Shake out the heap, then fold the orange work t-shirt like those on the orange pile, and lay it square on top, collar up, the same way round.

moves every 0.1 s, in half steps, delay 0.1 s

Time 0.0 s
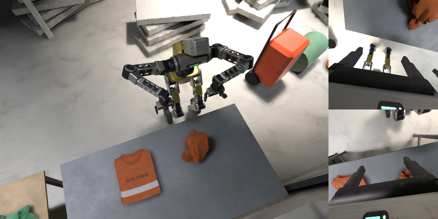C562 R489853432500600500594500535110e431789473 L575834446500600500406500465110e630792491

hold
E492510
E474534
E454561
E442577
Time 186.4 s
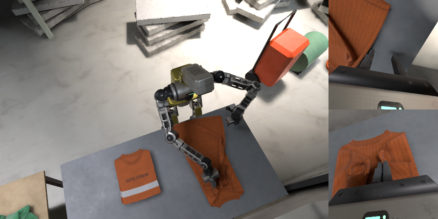C562 R576902303533572439409507459004e502858382 L617888417500600500593500536049e657848475

R500500500
hold
R500500500500500500518
hold
hold
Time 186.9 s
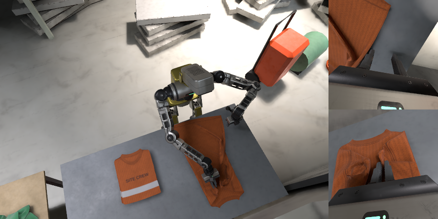C562 R576902303533572438409507460022e502858382 L617888417500600500593500536049e657848475

hold
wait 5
R499482502
R496464505502498501500
R487444512504498501500
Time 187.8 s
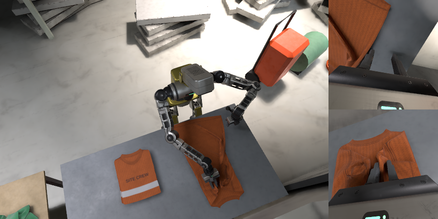C562 R576899304533572439409507460022e500857382 L617888417500600500593500536049e657848475

R473436520505500504500
R459438523507502505500
R448446526509502505500
R440458531508502507500
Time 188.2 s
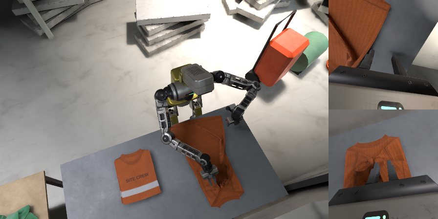C562 R569886308531575442409506460022e490854379 L617888417500600500593500536049e657848475

R435470538510502508500
R433488543514502509500
R433500550515500510500
R433504554517500511500
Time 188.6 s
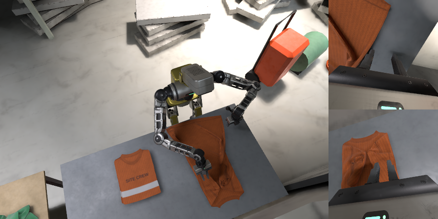C562 R555881317525581447408504462022e477854378 L616888417500600500593500536049e657848475

R434506557520500509500
R436506557520500510500
R438506558517500511500
R439506561517500511500
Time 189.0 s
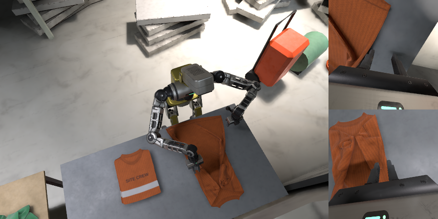C562 R542881327520588457408503462022e468854380 L617888417500600500593500536049e657848475

R440506563518500509500
R442508566518498509500
R445508567518498509500
R449506569518500509500
